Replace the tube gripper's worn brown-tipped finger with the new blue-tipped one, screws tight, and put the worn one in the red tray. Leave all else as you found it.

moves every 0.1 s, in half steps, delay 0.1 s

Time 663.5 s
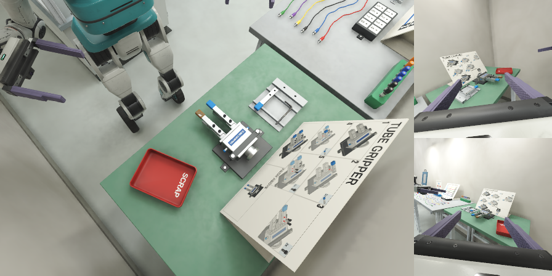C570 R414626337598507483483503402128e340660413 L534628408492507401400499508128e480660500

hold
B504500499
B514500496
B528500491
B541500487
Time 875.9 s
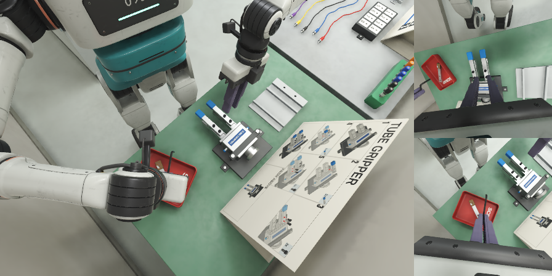C570 R479648277502597525599500490004e405594273 L520650328485595474566529570024e577585403

R596504548484450496500 L519500515497444526500
R595506550484452495500 L520502517498444528500
R594506553486452494500 L520502517501444529500
R592506555488452493500 L519502515501446531500
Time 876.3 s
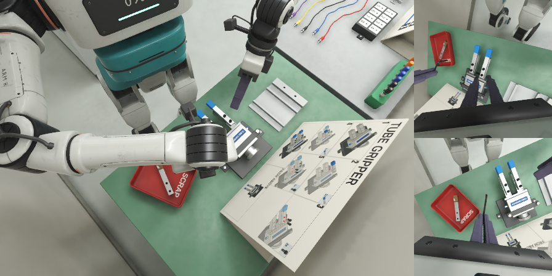C570 R500649287496599513596500528004e429592279 L524650332480591465523539589024e578589419

R588506557487454491500 L519504515501446531500
R574510551489460491500 L519506515502446533500
R556514539491468492500 L519508515502448535500
R531522520496482495500 L519510515502450535500
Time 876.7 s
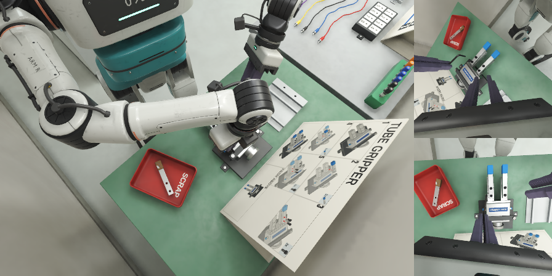C570 R519651299498600503581500559004e446590290 L528651335475587456475538589024e576592433

R511528507499494498500 L519512515505450536500
R502518501 L519512515505450538500
L519514515505452538500
L520516517506454540500
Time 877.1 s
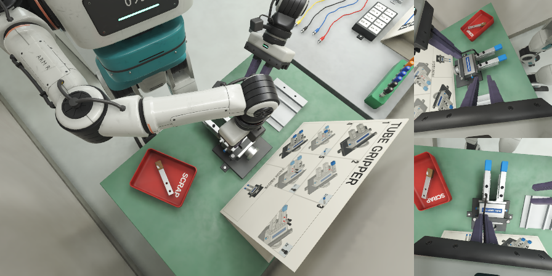C570 R523655302499600501576500565004e449592293 L533653338470580448434522572024e571593446

L519516515505456538500
L513510509503472522500
hold
hold
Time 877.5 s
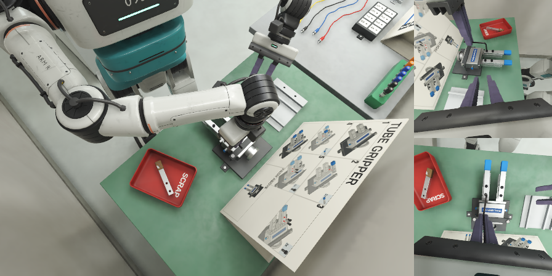C570 R524655302499600501576500565004e449592293 L536656341467574441413501549024e566593454

hold
hold
hold
hold
R498504501498500499500
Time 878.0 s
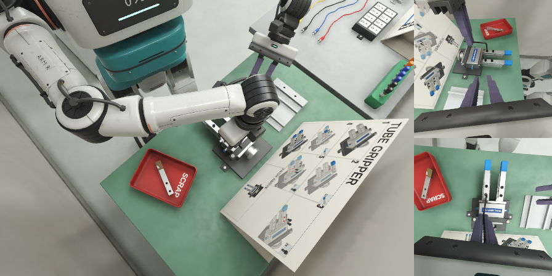C570 R523655302499600501576500565004e449592293 L536656341468574441413501549024e566593455

R498508501 L500500500501500502500
R498508501
R500506500
R500506500
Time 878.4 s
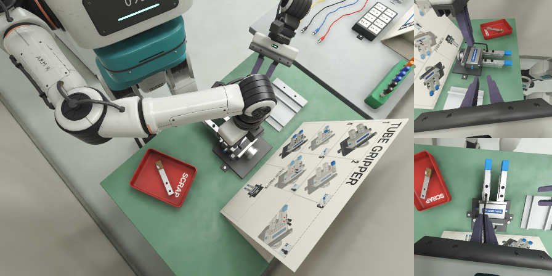C570 R523657302500600500576500565004e449593292 L536656341467574442413500549024e566593454

R500504500
R500504500
hold
hold
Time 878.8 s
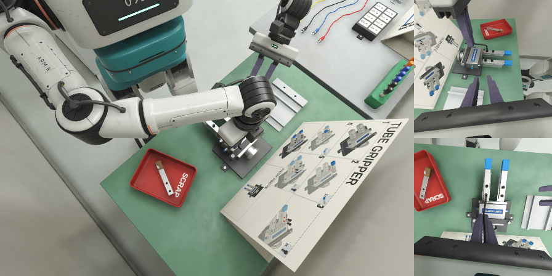C570 R523658302500600500576500565004e449593292 L536656341467574442413500549024e566593454

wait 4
R493500496499516498500
R486500490500530500500
R482500489500536500500
R480500489500538500500
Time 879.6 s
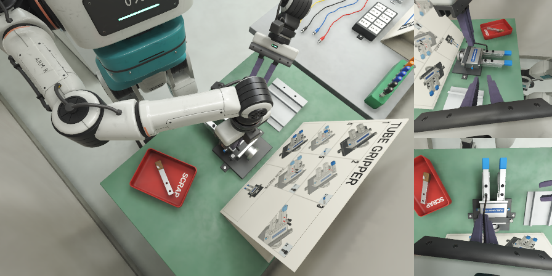C570 R522658301501600500583500556004e447593291 L536656341467574442413500549024e566593454

R481500491500536500500
R481500493501536502500
R479500494501536502500
R477500494501536502500
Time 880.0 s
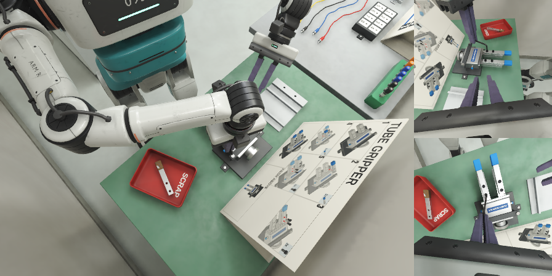C570 R518658299501600500595499532004e443593288 L536656341467574442413500549024e566593454

R478500496501536502500
R477500499501534502500
R477500499501534502500
R475500501501536502500
